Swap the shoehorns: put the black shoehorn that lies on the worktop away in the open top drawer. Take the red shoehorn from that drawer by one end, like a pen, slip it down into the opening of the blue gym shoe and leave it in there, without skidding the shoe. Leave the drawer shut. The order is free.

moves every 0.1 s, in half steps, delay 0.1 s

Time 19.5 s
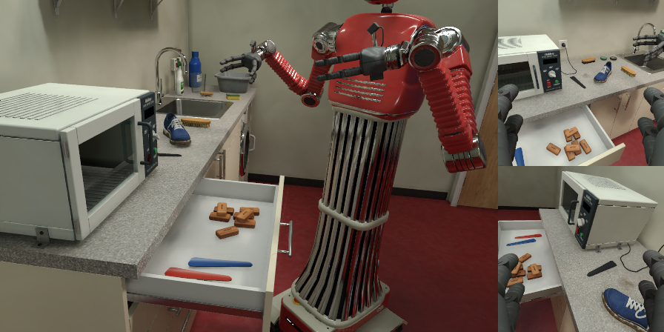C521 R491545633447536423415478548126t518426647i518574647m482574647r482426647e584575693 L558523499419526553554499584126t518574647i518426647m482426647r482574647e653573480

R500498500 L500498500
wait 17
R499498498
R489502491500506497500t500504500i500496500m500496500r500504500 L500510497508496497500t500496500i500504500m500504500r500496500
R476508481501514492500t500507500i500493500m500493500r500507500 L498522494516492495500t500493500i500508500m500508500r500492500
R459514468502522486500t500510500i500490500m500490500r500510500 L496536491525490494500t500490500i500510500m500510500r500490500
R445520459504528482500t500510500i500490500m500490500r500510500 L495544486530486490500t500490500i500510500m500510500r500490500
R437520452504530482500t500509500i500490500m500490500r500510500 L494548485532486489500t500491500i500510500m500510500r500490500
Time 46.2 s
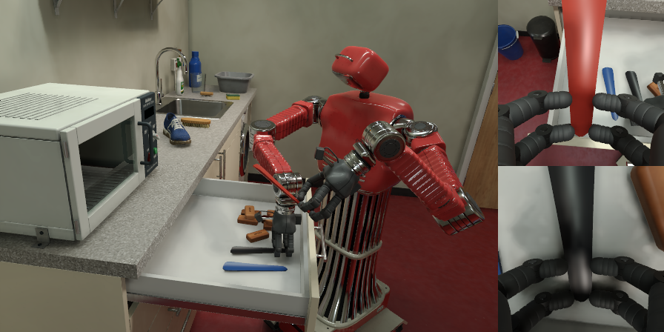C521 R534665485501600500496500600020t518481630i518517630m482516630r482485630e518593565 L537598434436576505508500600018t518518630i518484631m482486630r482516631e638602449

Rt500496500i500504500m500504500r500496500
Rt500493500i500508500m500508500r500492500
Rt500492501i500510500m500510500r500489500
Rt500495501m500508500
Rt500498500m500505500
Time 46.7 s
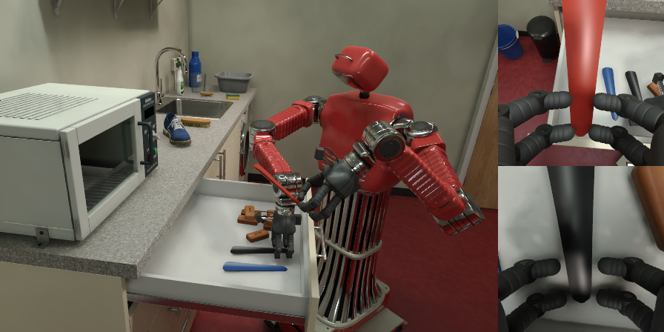C521 R534665485501600500496500600036t518473631i518525630m482524631r482476630e518593565 L537598434436576505508500600018t518518630i518484631m482486630r482516631e638602449

Rt500500501
Rt500501500
hold
R501494502t500500499
R501480502
R503464500 L501496504502500499500
R503446500 L499494513509500499500
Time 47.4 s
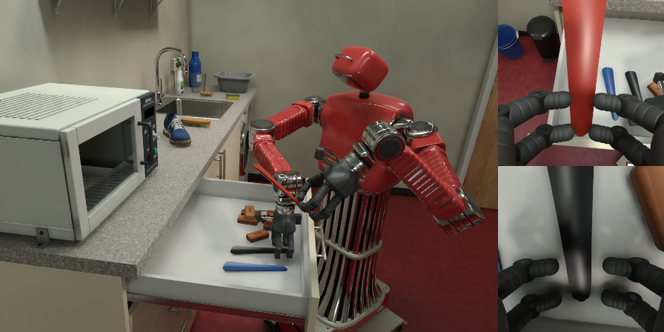C521 R534663485501600500496500600039t518472630i518528630m482528631r482472630e518592565 L537598434436576505508500600018t518518630i518484631m482486630r482516631e638602449

R501434502 L499492526518498497500
R500422500 L497490537526496496500
R501414502 L497488547532496494500
R500402503499500498500 L497488550537496493500
R496394508495500496500 L497488550537496493500
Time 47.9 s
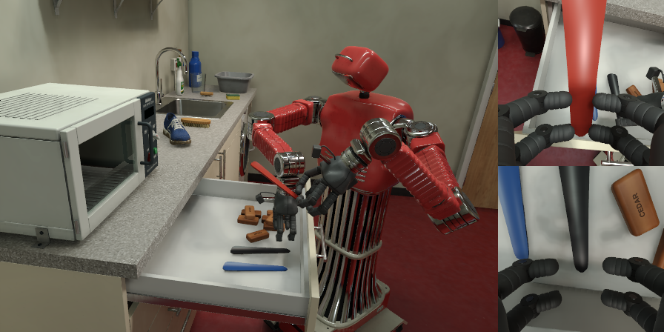C521 R534644485501600500496500600040t518472630i518528630m482528631r482472630e516580566 L537597443439576520505479598018t518518630i518484631m482486630r482516631e634602450

R490400517484498492500 L495488548537494493500
R484412526475496486500 L496490545537494493500
R479426533470496482500 L495490548537496493500
R479442533469496481500 L495490548538496494500
R481454531469494481500 L497490544538496494500
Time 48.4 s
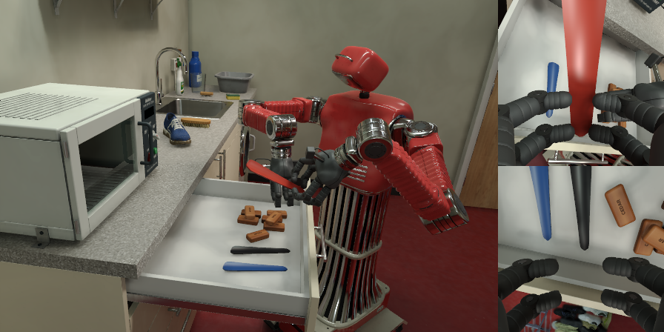C521 R531622489509598484495517598040t518472630i518528630m482528631r482472630e505574578 L535595455442571540498450587018t518518630i518484631m482486630r482516631e630604451

R481458531467494479500 L497490544537496493500
R481464531469496481500 L496490542537496493500
R481468531466496480500 L496490545537494493500t501491495i499514494m499512494r499485490
R482470530466494480500 L496490545537494493500
R481470529469494481500 L497490544537496493500i499514493m499512493r499484489
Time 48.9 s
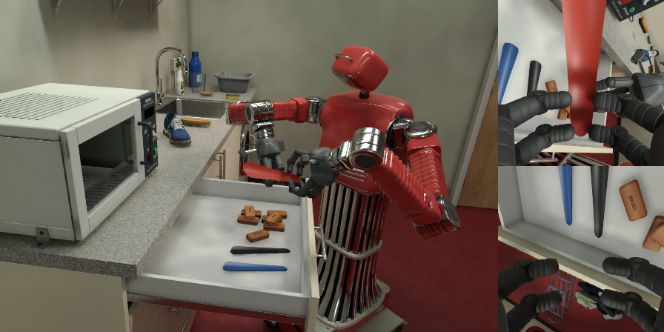C521 R526612496527586457496546589040t518472630i518528630m482528631r482472630e493581600 L534592467444557559491424565018t518518630i518484631m482486630r482516631e628609453

R481470529469496481500 L497490544538496494500
R483472527469496481500 L497492544536494496500t500499500i500510494m500512493r500485492
R482472530466494480500 L498492548537494493500i500507495r500484491
R482472530467494482500 L497490547537496493500i500506497m500508496
R481472529467496482500 L497492547537496493500i500504498m500505499r500483489e497544522
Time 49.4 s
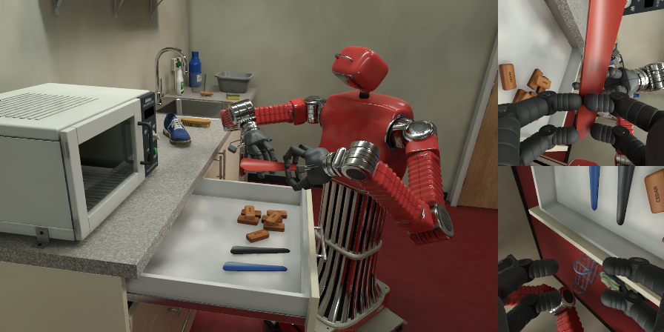C521 R521604503543564436502570571040t518472630i518528630m482528631r482472630e489593618 L533590479443538573483408535001t519510626i518493626m482491626r482518632e628618457

R483472527467496482500 L497492547538496494500t500499500
R483472527467494479500 L497490550538496494500
R484470529469494481500 L498490551535494494500
R483470527467496482500 L498492551535494494500
R484470526466496480500 L497492550535496494500m500505500
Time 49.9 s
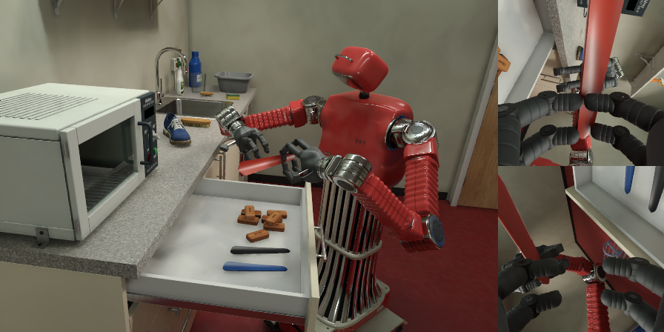C521 R517596510554535423513586548040t518472630i518528630m482528631r482472630e491606631 L532588491442516580476403502001t519510626i518493627m482491626r482518632e628629463

R488470521466494480500 L496492542531498495500
R494472509468494484500 L498494531520498497500r500482488
R515476484475496486500 L501494519512498499500
R532484462486498491500
R535492460494500495500 Lm500505499
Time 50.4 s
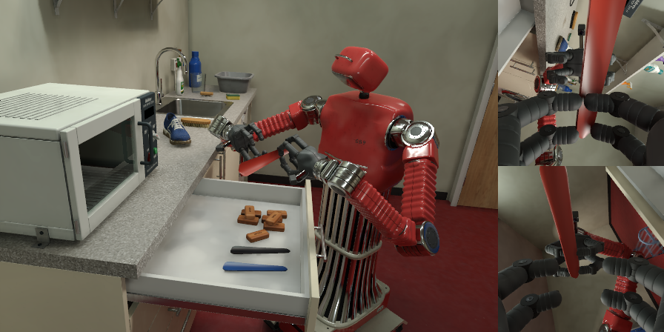C521 R515589513560503420526594523040t518472630i518528630m482528631r482472630e496619633 L530586501440500580473406479001t519510626i518493627m482491627r482518632e629637468

R526496468
R515496484 Lt500499499
hold
Lm500505500
hold
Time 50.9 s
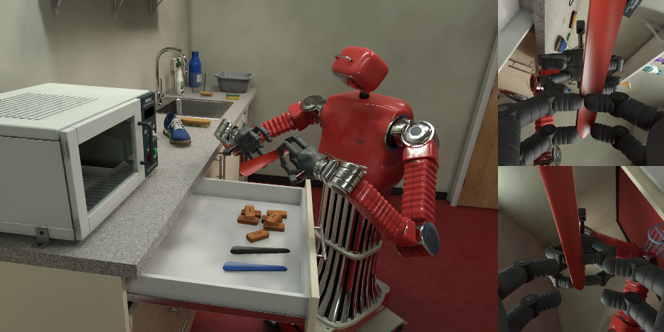C521 R520588506560500420528594521040t518472630i518528630m482528631r482472630e497621627 L531586501439500580473406479001t519510626i518493627m482491627r482518632e629637468

hold
R503494500496500498500 L503494500m500505499r500482487
R504490499492502496500 L503488500
R509484496489506491500 L501480502
R511476492482508486500 L501474502
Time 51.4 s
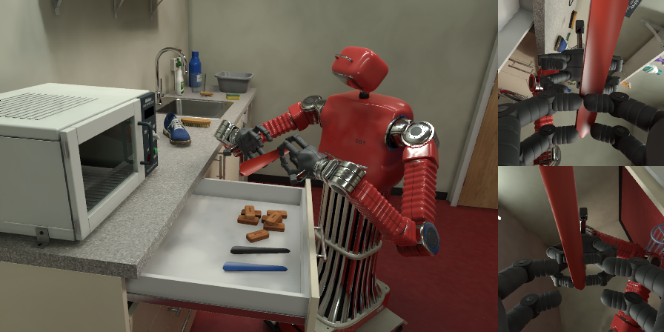C521 R521587506560497420530594518040t518472630i518528630m482528631r482472630e498622627 L531585501439500580473406479001t519510625i518493627m482490628r482518632e629636468

R515470489475510483500 L501468502
R516466488473512480500 L503464500
R516464488472514478500 L503460500
R516464488473514480500 L501462502
R515468489474512482500 L501466502
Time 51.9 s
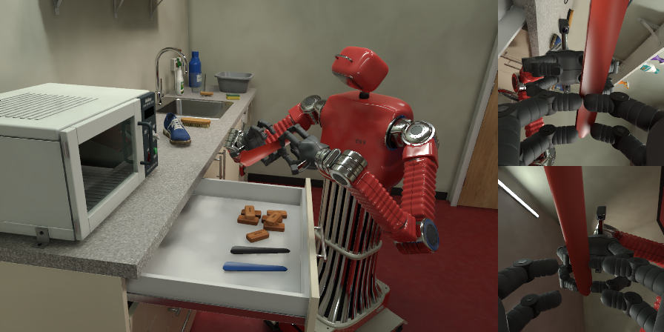C521 R524579503549471418545589495040t518472630i518528630m482528631r482472630e505634623 L531577501439500580473406479001t519510625i518493627m482490628r482518632e626632466

R513472491478510484500 L501470502
R510480493485506489500 L502476503
R508486497490504493500 L501484502
hold
R503494500 Lt500500501m500505500
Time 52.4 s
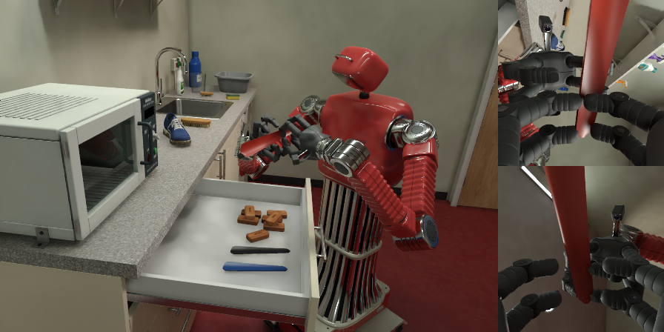C521 R526573500538451421555580477040t518472630i518528630m482528631r482472630e516644616 L530571501439500580473406479001t519510625i518493627m482490628r482518632e624628464

R501496502 Lr500482486
hold
Lm500505499
hold
R503494498
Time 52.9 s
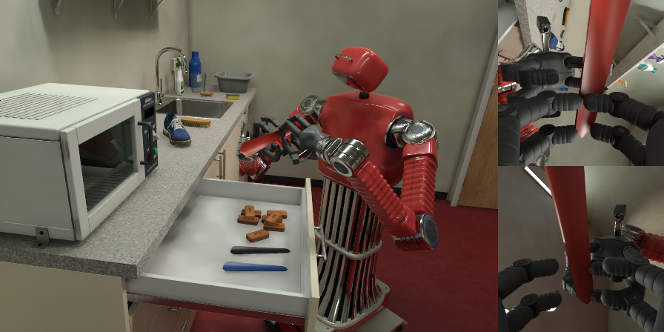C521 R526573500538451421555580477040t518472630i518528630m482528631r482472630e516644616 L530571501439500580473406479001t519509626i518492627m482490628r482518632e624628464

R506490491502500503500
R508488484504498505500
R508488484504498505500
R509488486504498502500
R507488490
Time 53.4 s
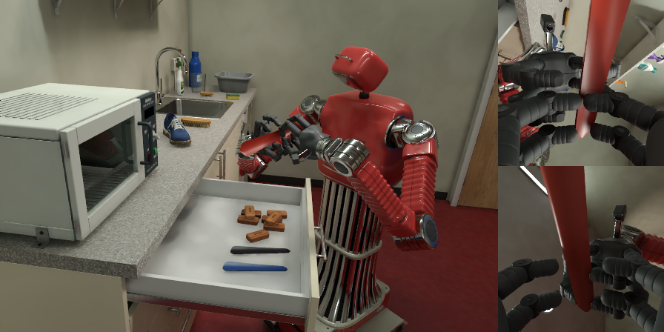C521 R527571497540454421553582479040t518472630i518528630m482528631r482472630e513641614 L530571501439500580473406479001t519509626i518492627m482490628r482518632e624628464

R505492494501500502500
hold
Lr500481486
hold
Rt500504500i500497500m500497500r500503500
Rt500505500i500495500m500495500r500505500
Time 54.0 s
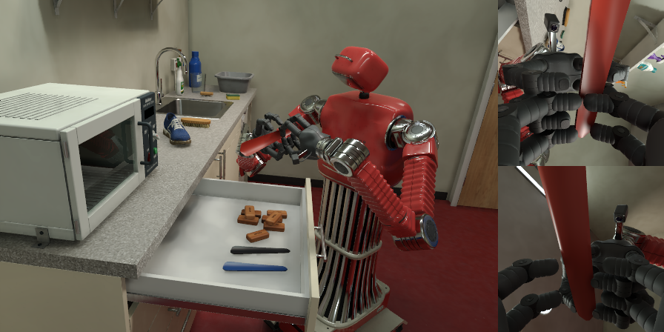C521 R528570496540455420552583480040t518472630i518528630m482528631r482472630e511639612 L530571501439500580473406479001t519509626i518492627m482490628r482518632e624628464

Rm500495500
Rt500503500i500495500m500495500r500505500
Ri500495500m500495500r500505500
Rt500502500m500495500r500505500
Rt500502500i500496500m500495500r500505500 Lr500481485
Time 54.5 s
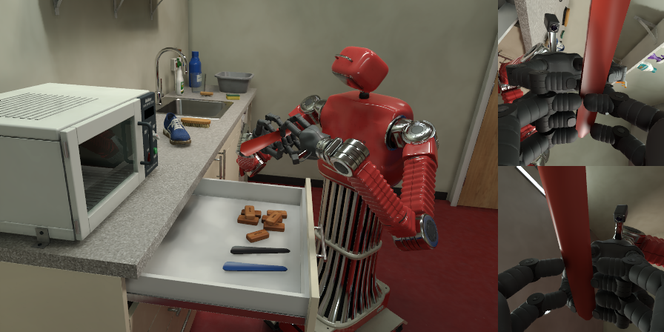C521 R528570496540455420552583480026t518478630i518521630m482520631r482479630e511639612 L530571501439500580473406479001t519509626i518492627m482490628r482518632e624628464

Rt500499500i500496500m500499500r500505500
Ri500496500m500501499r500505500
Ri500496500r500505500
Rt500499500i500496500r500505500 Li500504498
Rt500504500i500497499m500496499r500503499
